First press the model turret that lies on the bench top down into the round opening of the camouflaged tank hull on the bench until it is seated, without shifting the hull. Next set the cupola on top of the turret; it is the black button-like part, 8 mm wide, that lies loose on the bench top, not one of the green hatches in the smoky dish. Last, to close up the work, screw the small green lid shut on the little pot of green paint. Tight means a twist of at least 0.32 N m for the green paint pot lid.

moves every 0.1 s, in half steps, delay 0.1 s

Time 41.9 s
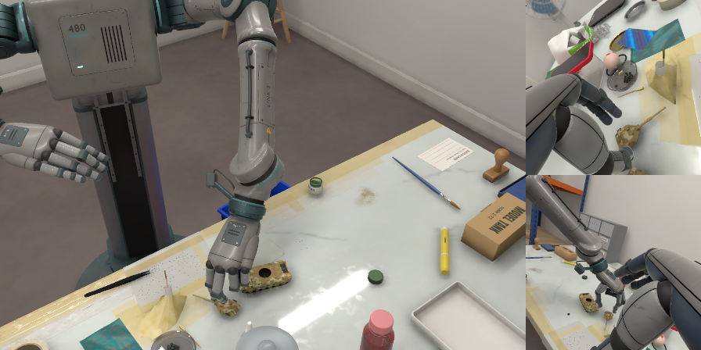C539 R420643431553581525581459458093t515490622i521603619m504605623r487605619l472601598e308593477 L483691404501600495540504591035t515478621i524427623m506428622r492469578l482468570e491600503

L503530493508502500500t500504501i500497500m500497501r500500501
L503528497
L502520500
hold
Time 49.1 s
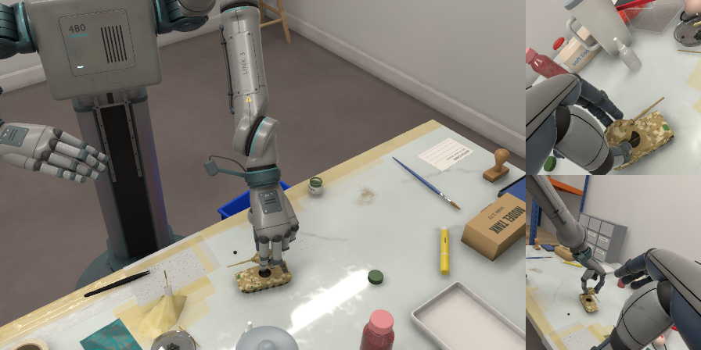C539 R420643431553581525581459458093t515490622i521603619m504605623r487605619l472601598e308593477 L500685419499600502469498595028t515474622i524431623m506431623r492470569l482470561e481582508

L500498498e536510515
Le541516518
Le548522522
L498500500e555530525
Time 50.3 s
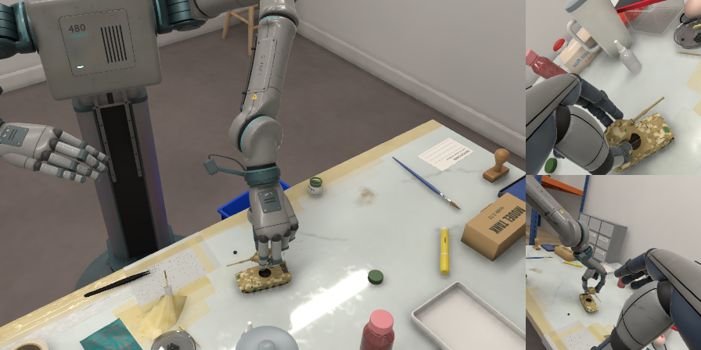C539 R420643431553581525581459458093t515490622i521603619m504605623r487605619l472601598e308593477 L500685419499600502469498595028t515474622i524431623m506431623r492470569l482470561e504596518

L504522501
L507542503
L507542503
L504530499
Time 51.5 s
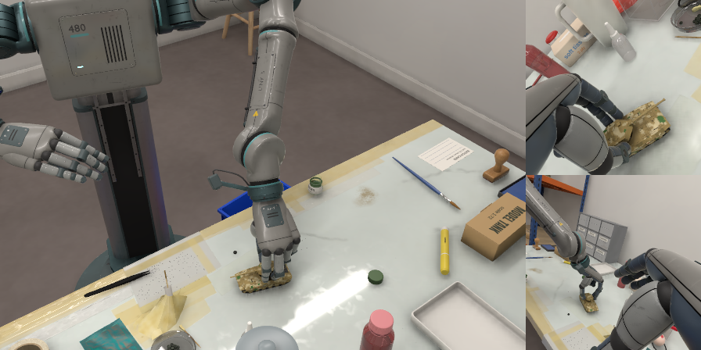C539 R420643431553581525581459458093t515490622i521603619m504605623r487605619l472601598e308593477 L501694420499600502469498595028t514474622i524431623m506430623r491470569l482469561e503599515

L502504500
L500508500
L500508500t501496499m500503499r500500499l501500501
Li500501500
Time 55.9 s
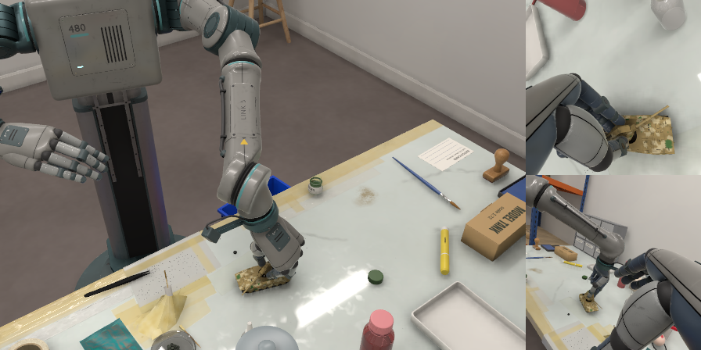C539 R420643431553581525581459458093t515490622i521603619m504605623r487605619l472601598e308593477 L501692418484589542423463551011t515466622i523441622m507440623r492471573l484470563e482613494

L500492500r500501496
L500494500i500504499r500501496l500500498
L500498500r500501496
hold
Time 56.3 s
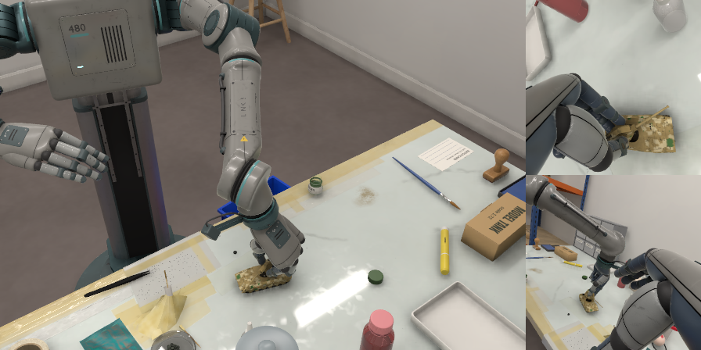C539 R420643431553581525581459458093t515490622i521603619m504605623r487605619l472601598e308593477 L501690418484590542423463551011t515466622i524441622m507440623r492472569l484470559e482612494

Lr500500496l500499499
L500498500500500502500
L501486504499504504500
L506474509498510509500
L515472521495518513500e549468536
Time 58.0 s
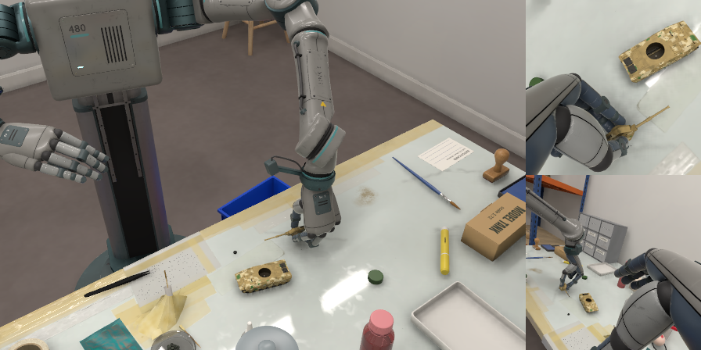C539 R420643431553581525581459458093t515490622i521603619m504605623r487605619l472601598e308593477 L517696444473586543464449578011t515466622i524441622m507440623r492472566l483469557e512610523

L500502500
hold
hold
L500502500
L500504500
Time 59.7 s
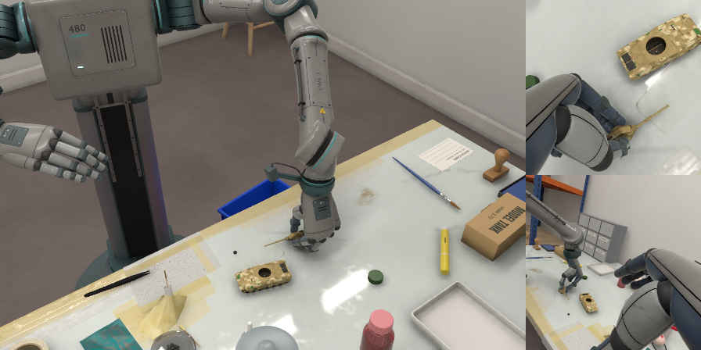C539 R420643431553581525581459458093t515490622i521603619m504605623r487605619l472601598e308593477 L517698444473586543464449578011t516467622i524441622m507441622r492471565l483469557e512610522

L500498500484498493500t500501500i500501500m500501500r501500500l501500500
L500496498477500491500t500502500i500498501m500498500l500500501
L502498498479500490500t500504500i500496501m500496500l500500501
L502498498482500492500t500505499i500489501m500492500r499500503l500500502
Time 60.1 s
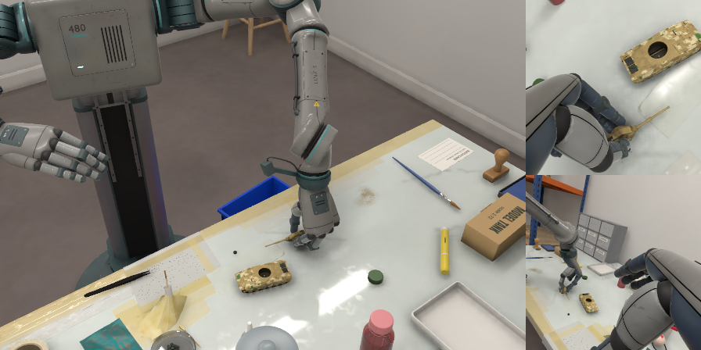C539 R420642431553581525581459458093t515490622i521603619m504605623r487605619l472601598e308593477 L517698443477592533461461583014t515470622i524440622m507440623r493471565l483469557e514608526

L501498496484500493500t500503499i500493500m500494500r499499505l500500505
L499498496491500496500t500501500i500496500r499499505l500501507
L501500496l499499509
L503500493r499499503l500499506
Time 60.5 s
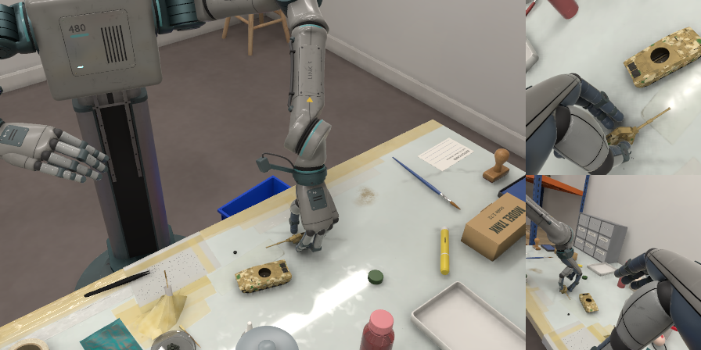C539 R420643431553581525581459458093t515490622i521603619m504605623r487605619l472601598e308593477 L517698442482595524460470586024t515473622i524433623m507434623r492470570l483470562e515606530

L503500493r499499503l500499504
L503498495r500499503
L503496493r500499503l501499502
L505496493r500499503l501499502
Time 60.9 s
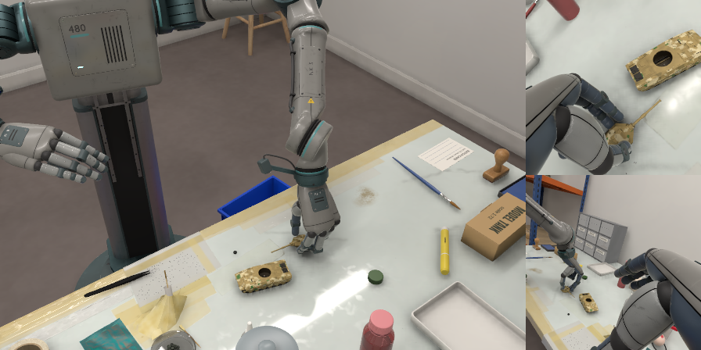C539 R420643431553581525581459458093t515490622i521603619m504605623r487605619l472601598e308593477 L518698441482595524460470586024t515473622i524433623m507433623r492469574l482469567e515606529

L505496493l501499502
L503496495r500500502l500499502
Ll500499502
hold
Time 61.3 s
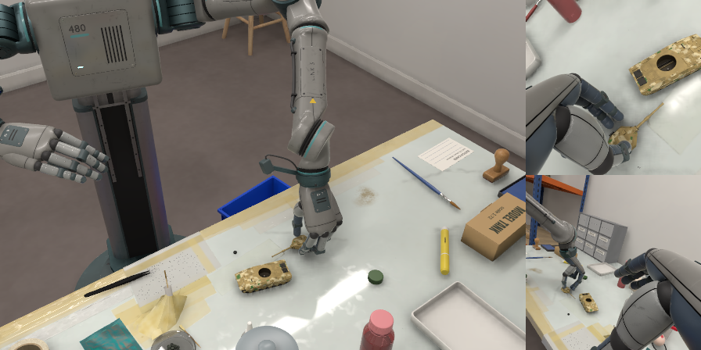C539 R420643431553581525581459458093t515490622i521603619m504605623r487605619l472601598e308593477 L519697440482595524460470586024t515472622i524433623m507433623r492468577l482468569e514606528

hold
L500492500495498495500t500509500i500490500m500489500
L498488500490494492500
L497488505485490489500e502478520
L496494511482488483500m500497500e500474520
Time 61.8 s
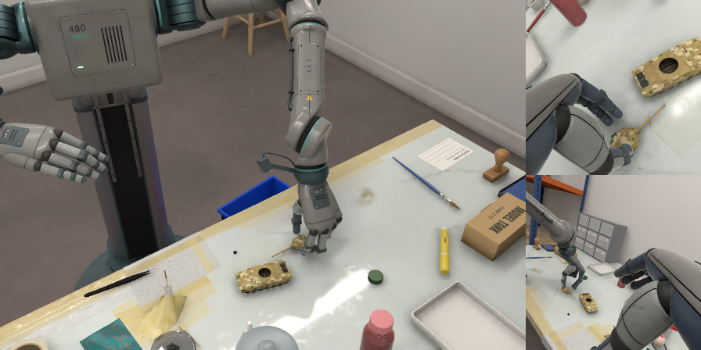C539 R420643431553581525581459458093t515490622i521603619m504605623r487605619l472601598e308593477 L519695439484597520457475587038t515478622i524426623m507426623r492469578l482468570e514604530

L495500513482488481500
L495504513482488483500t500501500
L496510511485490487500
L497514507490494492500
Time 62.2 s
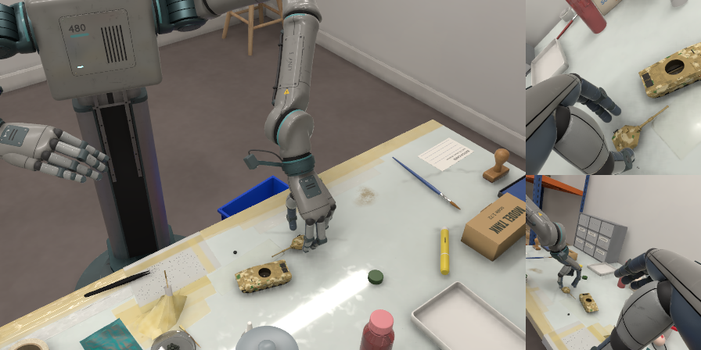C539 R420643431553581525581459458093t515490622i521603619m504605623r487605619l472601598e308593477 L519695441496600506447493585044t515481622i524423623m507423623r492469578l482468570e514598533

L500516502
L500516500
hold
L500502500
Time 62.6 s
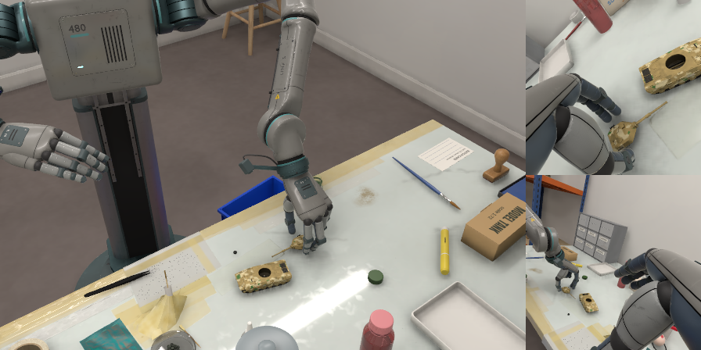C539 R420643431553581525581459458093t515490622i521603619m504605623r487605619l472601598e308593477 L519698442499600501445499583044t515482622i524423623m507423623r492469578l482468570e514599533

hold
hold
L500504500
L500512500
L502514502
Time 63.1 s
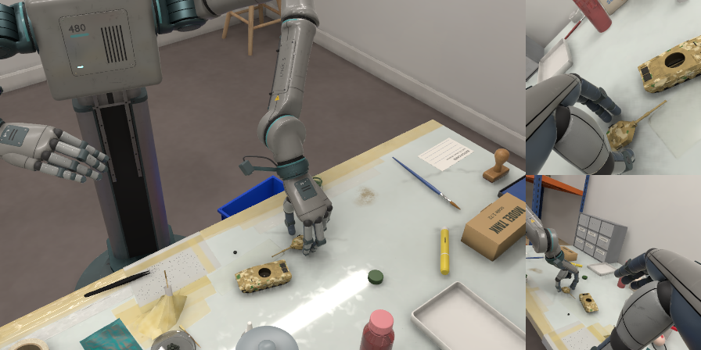C539 R420643431553581525581459458093t515490622i521603619m504605623r487605619l472601598e308593477 L519699442499600501445499583044t515482622i524423623m507423623r492469578l482468570e514600532

L502508502
hold
hold
Lm499500501
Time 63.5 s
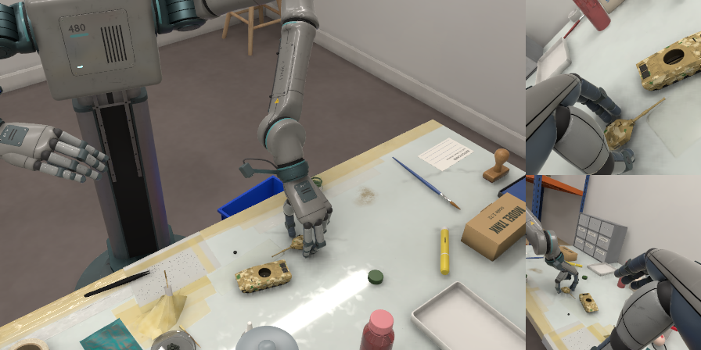C539 R420643431553581525581459458093t515490622i521603619m504605623r487605619l472601598e308593477 L519700442500600501445499583044t515482622i524423623m507423622r492469578l482468570e514600532

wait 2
Lt500495500i500505500m500505500
hold
L500504502t500495500i500505500m500505500
Lt500495500i500505500m500505500
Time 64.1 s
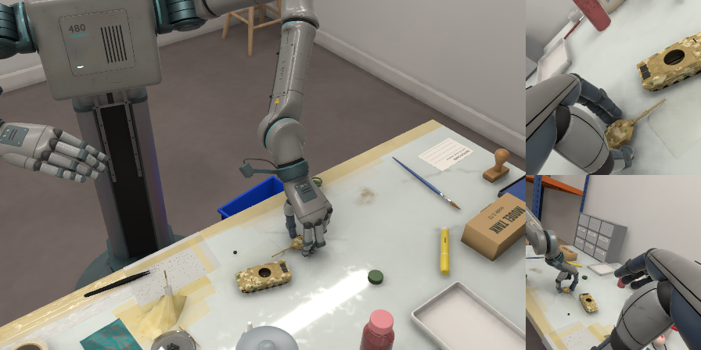C539 R420643431553581525581459458093t515490622i521603619m504605623r487605619l472601598e308593477 L519700442500600501445499583037t515478622i524427623m507426623r492469578l482468570e514600532

Lt500496500i500505500m500505500
L500502502t500495500i500505500m500506500
Lt500500499i500501500m500506500
Lm500506500
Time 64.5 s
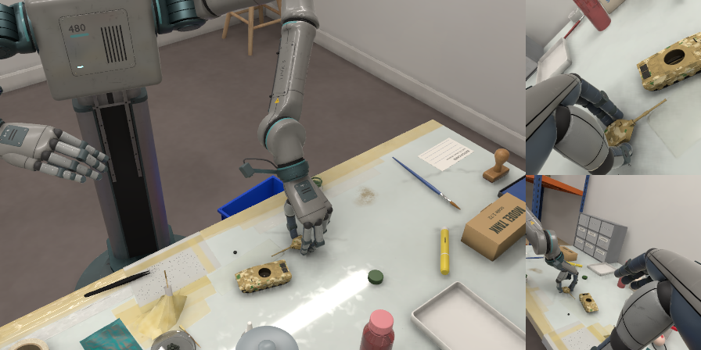C539 R420643431553581525581459458093t515490622i521603619m504605623r487605619l472601598e308593477 L519700442500600501445499583029t515475623i524431623m507430623r492469578l482468570e514600532

Lt500495498i499504499m500502499
Lt501489497i499506499m499503498r500501497l501500498
Lt501484497i499507499m499504498r500501496l502501496
Li499507499m499505498r500501496
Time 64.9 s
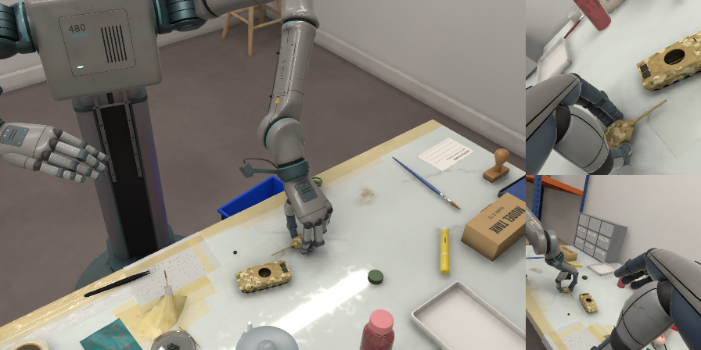C539 R420643431553581525581459458093t515490622i521603619m504605623r487605619l472601598e308593477 L519700442500600501445499583027t515474622i524432623m506431623r492469576l482468568e514600532

Lr500501496l502501496
L500502500t501487496m500506498r500501496l501501496
Li499508498r500501496l501501496
Lr500501496l501501496
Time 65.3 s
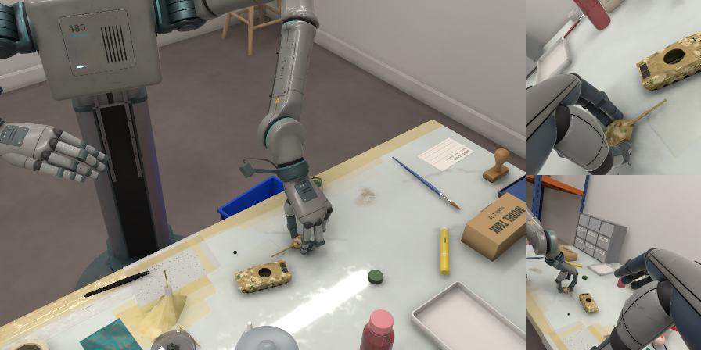C539 R420643431553581525581459458093t515490622i521603619m504605623r487605619l472601598e308593477 L519700442499600501445499583027t515473622i524432623m506431623r492470573l483469564e514600532

Lr500501496l501500496
Lr500501496
Li499507499r500501496
Lm500505499r500501496l500500498
hold
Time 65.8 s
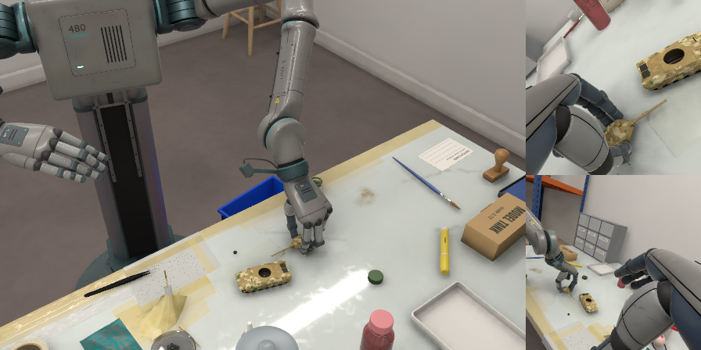C539 R420643431553581525581459458093t515490622i521603619m504605623r487605619l472601598e308593477 L519700442499600501445499583027t515474622i524432623m506432622r492472568l484470559e514600532

hold
L500476498498500498500t501489497r500500497l500499500
L495450495495502497500t501490498i500506499m500504499l500499500
L482440483481506490500t501491498r500499498
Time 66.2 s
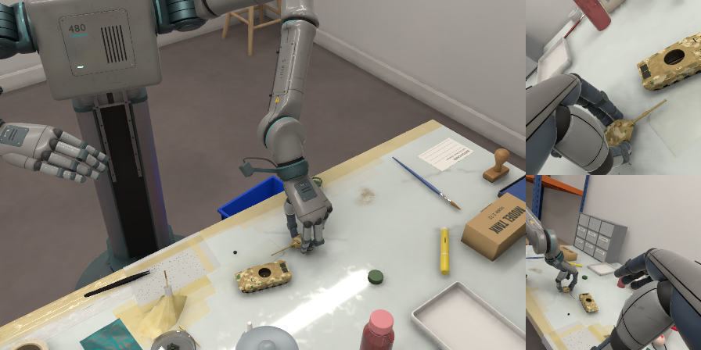C539 R420643431553581525581459458093t515490622i521603619m504605623r487605619l472601598e308593477 L519698442500600500445500583027t515474622i524432623m506431623r492472566l483470557e514599533

L468442468470510484500t501492498m500503499l501500501
L454458449472516486500i499505499r499499499l501500502
L447478436484520491500t501492498r499499500
L451496435506520501500i499504499l500500503
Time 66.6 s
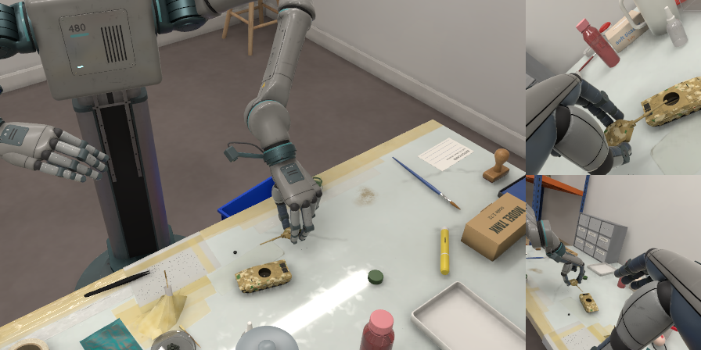C539 R420642432553581525581459458093t515490622i521603619m504605623r487605619l472601598e308593477 L512686435508598483452519586027t515474622i524432623m507431623r492471565l483469557e515598536

L454502438524518509500r500499500
L467500450527514511500t501493498m500502499
L478496464523510511500l501500502
L488498482514506507500r499500500l501500502
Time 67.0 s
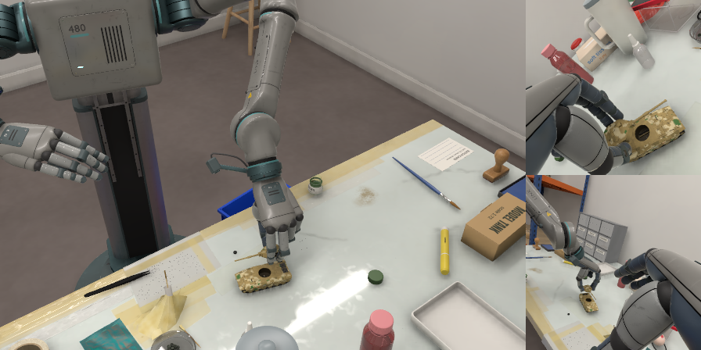C539 R420643431553581525581459458093t515490622i521603619m504605623r487605619l472601598e308593477 L503686422503600495464506593028t515474622i524432623m507431623r492471566l483469559e503592520

L497500497505502503500
hold
hold
L498522500
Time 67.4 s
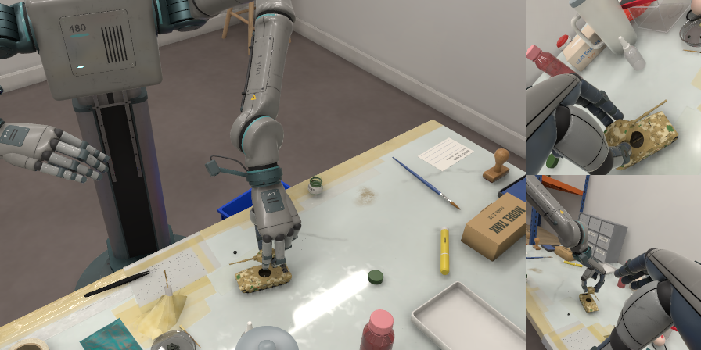C539 R420643431553581525581459458093t515490622i521603619m504605623r487605619l472601598e308593477 L501685420499600501466499594028t515474622i524432623m507431622r492471567l483469560e502593517

L498542500
L500542500
L502528500
L500514500
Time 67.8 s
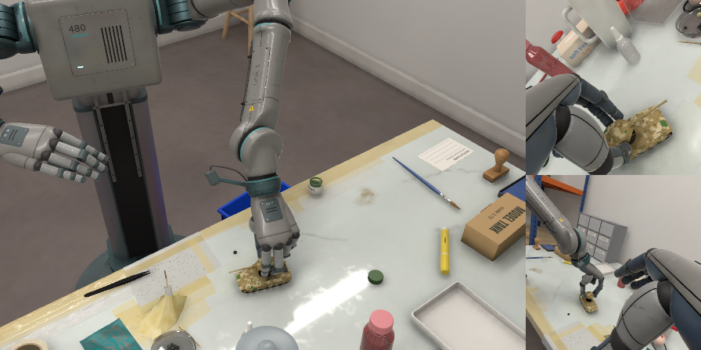C539 R420643431553581525581459458093t515490622i521603619m504605623r487605619l472601598e308593477 L501692420499600501466499594028t515474622i524432623m507431622r492471567l483469560e500595514

hold
hold
hold
L500502500
L500504500
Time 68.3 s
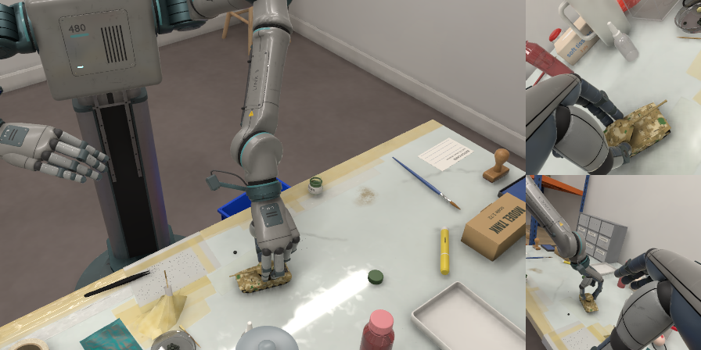C539 R420643431553581525581459458093t515490622i521603619m504605623r487605619l472601598e308593477 L501694420500600501466499594028t515474622i524432623m507431622r492471567l483469560e500596513

L500504500
L500504500
hold
hold
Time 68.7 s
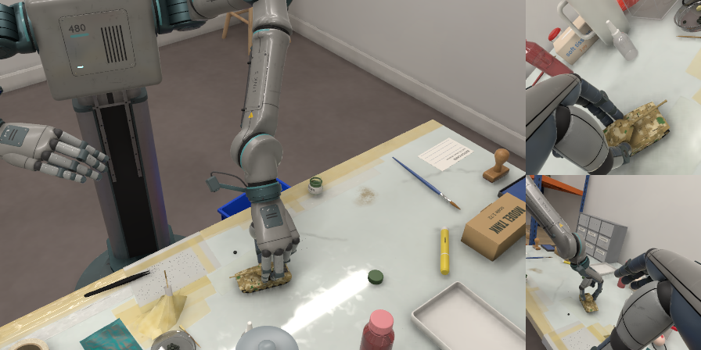C539 R420643431553581525581459458093t515490622i521603619m504605623r487605619l472601598e308593477 L501695420499600501466499594028t515474622i524432623m507431622r492471567l483469560e500596513

hold
L502502500
hold
L500502500
hold
L500504502
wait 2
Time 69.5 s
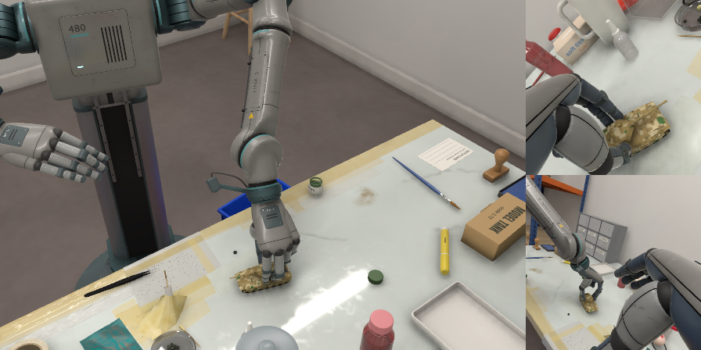C539 R420643431553581525581459458093t515490622i521603619m504605623r487605619l472601598e308593477 L501695419500600501466499594028t515475622i524432623m507431622r492471567l483469560e500596513

L500502500t501496499i500502500m500501500r500500499
Lt500501500i500501500m500501500r500500501l500500501
Lt500502500i500498500m500498500r499500500l500500499
Lt500504500i500496500m500496500r500500499l500500499
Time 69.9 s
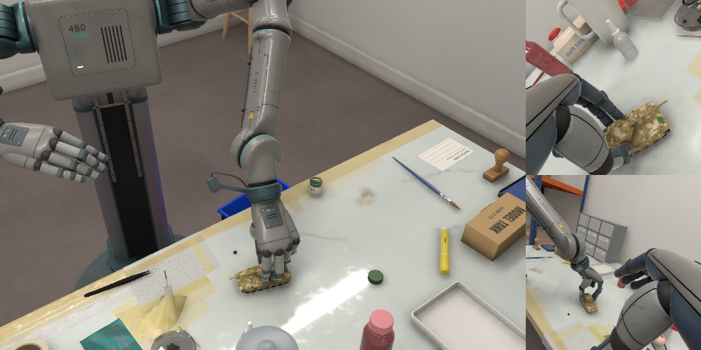C539 R420643431553581525581459458093t515490622i521603619m504605623r487605619l472601598e308593477 L501695419500600501466499594029t515475622i524432623m507431622r492471568l483469560e500596513

Lr500500499l501500500
Lm500496500
L500500500i500498500l500500501
Lm500499500
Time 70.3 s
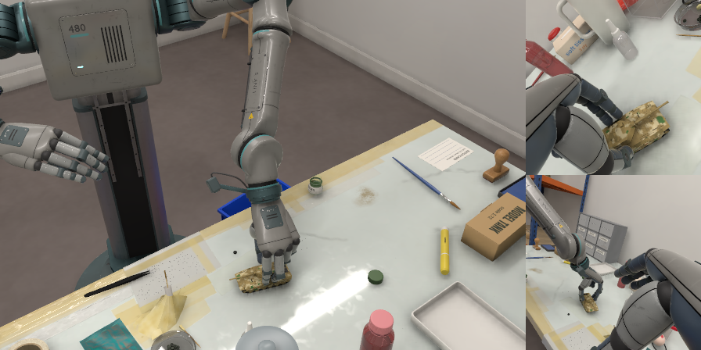C539 R420643431553581525581459458093t515490622i521603619m504605623r487605619l472601598e308593477 L501695420500600501466499594036t515479622i524428623m507427622r492471568l483469560e500596513

Lm500501500
hold
L500496500m500500501r500500503l501499502
L500488500r500500505
L500480500i500499500r500500506l501500506
L498476502m500499500r500500505l500500506
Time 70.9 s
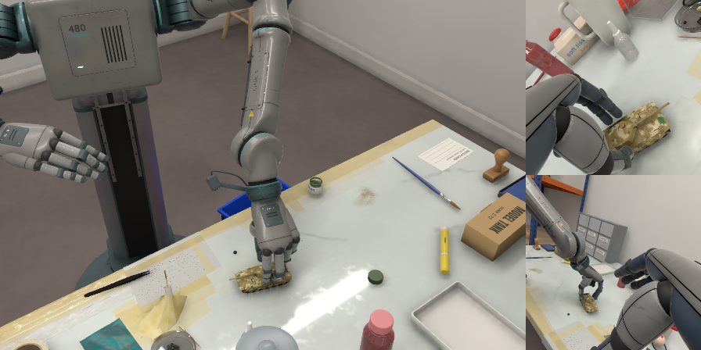C539 R420643431553581525581459458093t515490622i521603619m504605623r487605619l472601598e308593477 L501693420500600501466499594037t515479622i524427623m507427623r492471572l483469562e500595514

L492480512r499498505l499499508e505486515
L486490528r500499503e506482519
L484496530498500498500r500499502l500499502e502480518
L491504523r500499501l500499502
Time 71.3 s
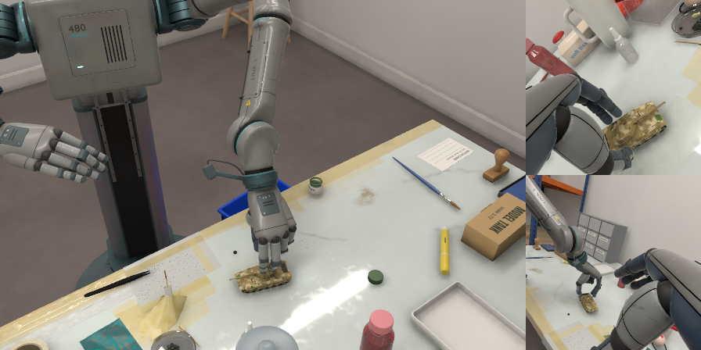C539 R420643431553581525581459458093t515490622i521603619m504605623r487605619l472601598e308593477 L499690424500600501466499594038t515479622i524426623m507426623r491469577l482468569e501592517

L494506511
hold
hold
hold
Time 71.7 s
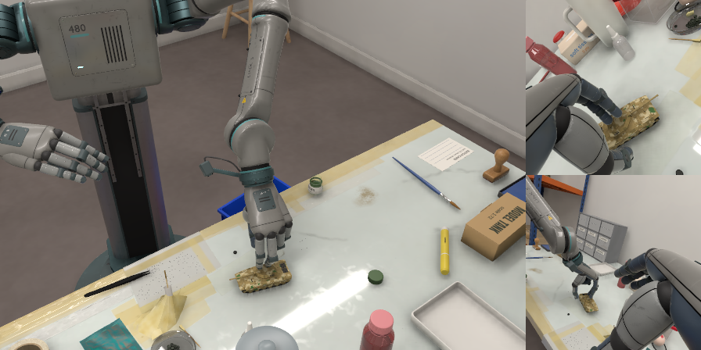C539 R420643431553581525581459458093t515490622i521603619m504605623r487605619l472601598e308593477 L498691426500600500466500594038t515479622i524426623m507426623r491468578l482468570e501591518

hold
L500504500
L500512500
L500514500
L500512500
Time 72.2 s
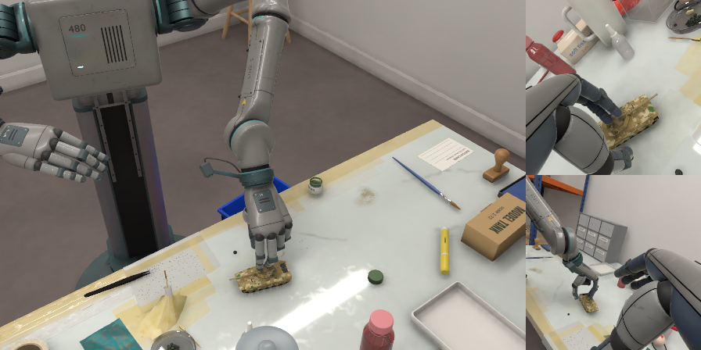C539 R420643431553581525581459458093t515490622i521603619m504605623r487605619l472601598e308593477 L498692426500600500466500594038t515479622i524426623m507426623r491468578l482468570e501591517

L500512502
L500512502
hold
Lm499498501
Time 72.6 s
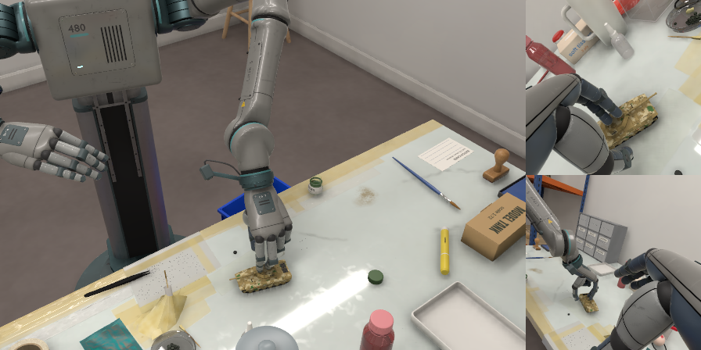C539 R420642431553581525581459459093t515490622i521603619m504605623r487605619l472601598e308593477 L498692425501600499466501594037t515479622i524426623m507427622r491468578l482468570e501592517

hold
L501512504m499497502
hold
L501514504
Lm500496502
hold
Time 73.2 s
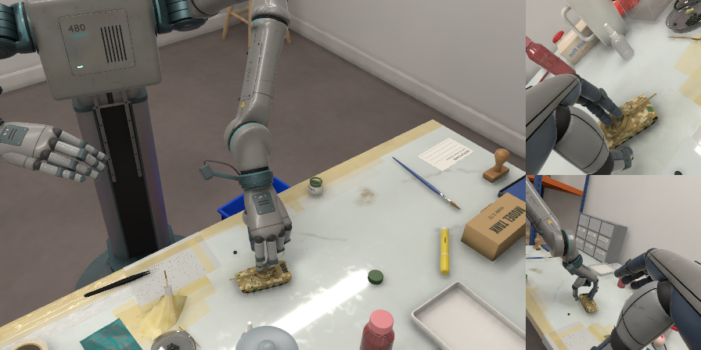C539 R420642431553581525581459458093t515490622i521603619m504605623r487605619l472601598e308593477 L498692425501600499466502594037t515479622i524426623m506427622r491468578l482468570e501592517

hold
L500484502502500502500m500495502
L498466509500504500500
L488452519489514494500m500499500
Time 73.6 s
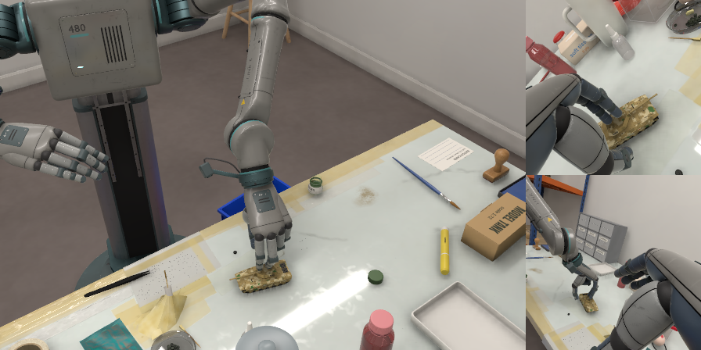C539 R420643431553581525581459458093t515490622i521603619m504605623r487605619l472601598e308593477 L498690425501600499467502594039t515479622i524426623m506424624r491468578l482468570e501591518

L477452534477524491500m500502499
L472458539471530488500m500503499
L470470541466532485500
L472484541466532483500
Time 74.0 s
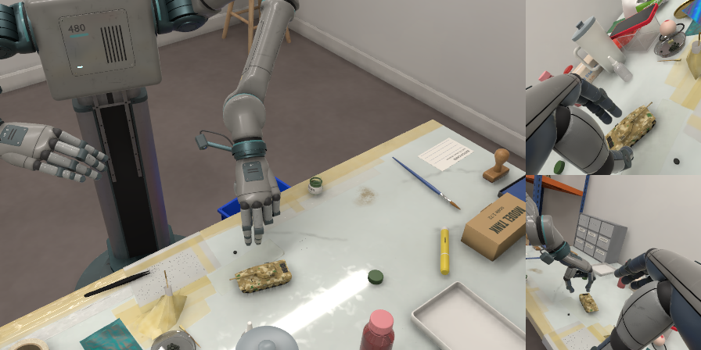C539 R420642431553581525581459458093t515490622i521603619m504605623r487605619l472601598e308593477 L493681432508598481485520597038t515479622i524426623m506425623r491468578l482468570e508589531

L472494539467532481500
L476502532476524485500
L481506525485518489500e525560548
L484508520490514492500e520562543
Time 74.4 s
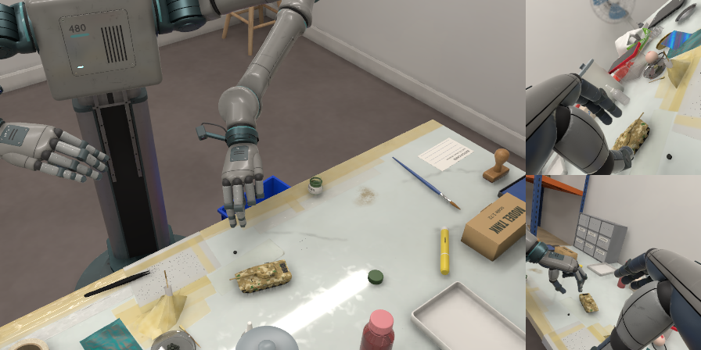C539 R420642431553581525581459458093t515490622i521603619m504605623r487605619l472601598e308593477 L488680439514591460509539591038t515479622i524426623m506426623r491468578l482468570e520605548

L481510518490514494500e516576544
L486510521490516494500e511584551
Re500502498 L490516529494516493500e505570552
Re498500498 L486520532498516492500e499550543
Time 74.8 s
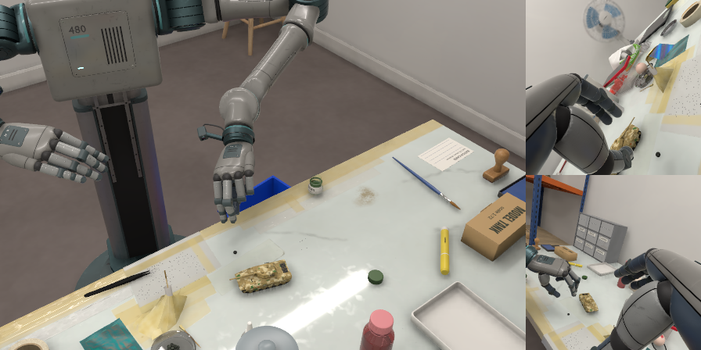C539 R420643431553581525581459458093t515490622i521603619m504605623r487605619l472601598e308594477 L484682444513587453522544587038t515479622i524426623m506426623r491468578l482468570e524621558

L488516521499510494500e497528523
L495508507500504498500
hold
hold
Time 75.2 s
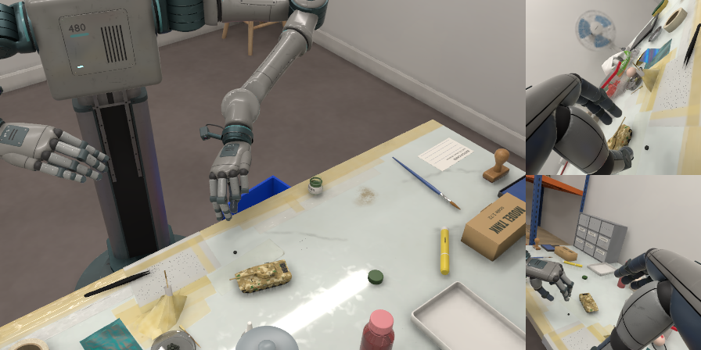C539 R420643431553581525581459458093t515490622i521603619m504605623r487605619l472601598e308594477 L482685447513587452529543585038t515479622i524426623m506426623r491468578l482468570e523627564

hold
Lt500502500i499496500m500503499
Lt500511502i497487500m499512496
Lt500521502i496477498m499526483
Lt501523500i496476496m500531473
Lt500521498i494483495m501523475
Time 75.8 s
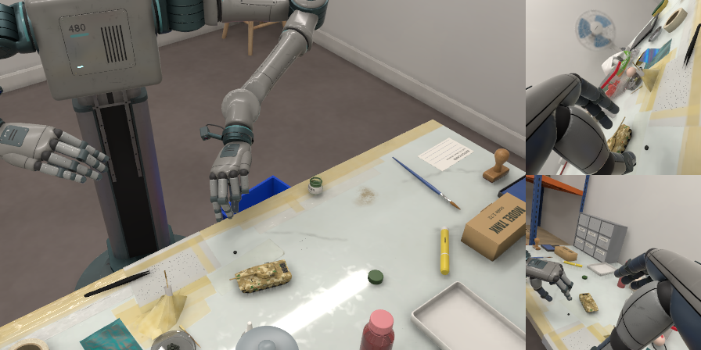C539 R420643431553581525581459458093t515490622i521603619m504605623r487605619l472601598e308594477 L482685447513587452529543585048t515489624i522414623m505438618r491468578l482468570e523627564

Lm501510482
Li497497499m501506489
Lm500503493
hold
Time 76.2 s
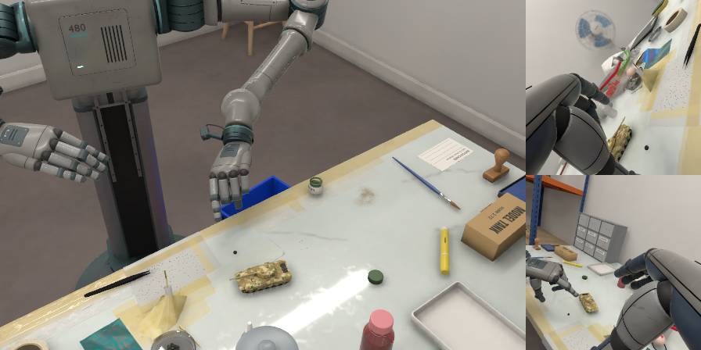C539 R420643431553581525581459458093t515490622i521603619m504605623r487605619l472601598e308594477 L482685447513587452529543585065t515509622i516397618m506461591r491468578l482468570e523627564

L500502500502500500500t500494500i499505502m500501498
L502508491511500502500t500488500i499511503
L506516480524500507500t500488500
L510524469535500511500t500490498i500510500
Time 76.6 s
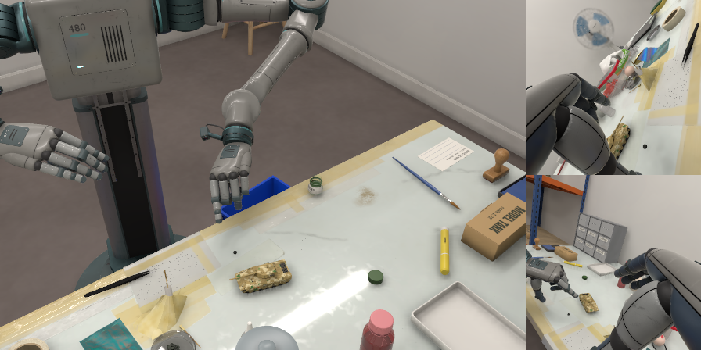C539 R420642431553581525581459458093t515490622i521603619m504605623r487605619l472601598e308594477 L482686447513588455528541587057t515504622i515401620m506464587r491468578l482468570e524627562

L512530463543500511500t500490491i500511490
L514532460548500512500t500489486i501513483
L513528464544500513500t501489487i501511485
L507526474531500510500t502488490i502510492
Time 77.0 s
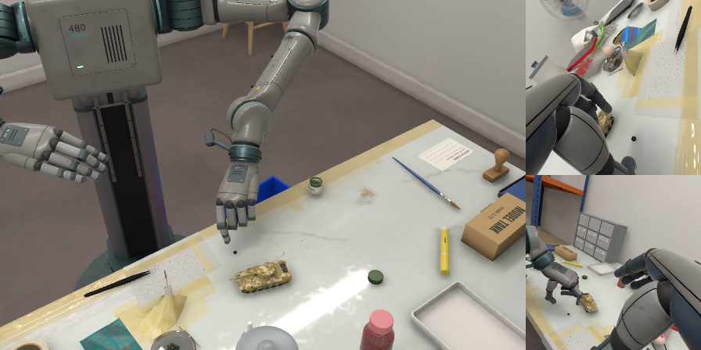C539 R420643431553581525581459458093t515490622i521603619m504605623r487605619l472601598e308593477 L485693439504599488526511596032t515488612i515419610m506464587r491468578l482468570e521618542

L501526485517500504500t502489494i502511498
L501528496509500502500t502489497i502512499
L502526500t500494499i500501499
L500520500t500497499i500503499m500501498r500501497l501500498
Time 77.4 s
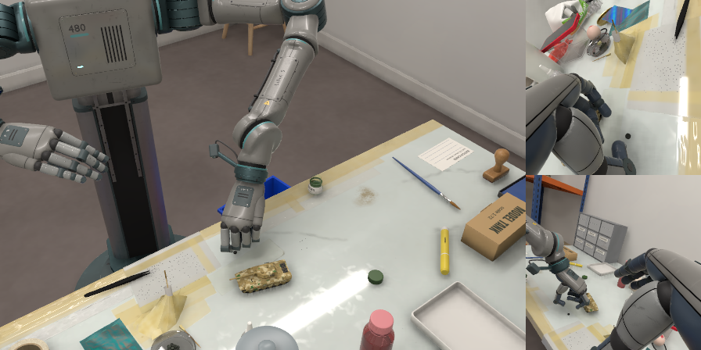C539 R420643431553581525581459458093t515490622i521603619m504605623r487605619l472601598e308593477 L486698437500600500526500597014t517476604i518430606m506464587r491468578l482468570e520618536

L500516500i500503500m500499500r500501500l501500500
Lt500499500m500499500
Lt500497500m500499501r500500501l500500502
L500500500t500499500l500500501
